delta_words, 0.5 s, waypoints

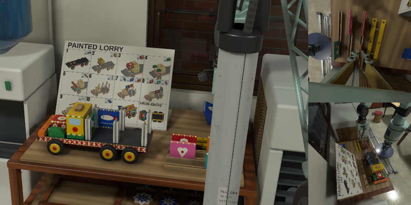R 240 667 1288, 0 100 0, 15 0 99, 3. Camera 756, 2 40 92, 100 -4 0

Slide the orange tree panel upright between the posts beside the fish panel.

R left 28 up 78 near 1 close 3
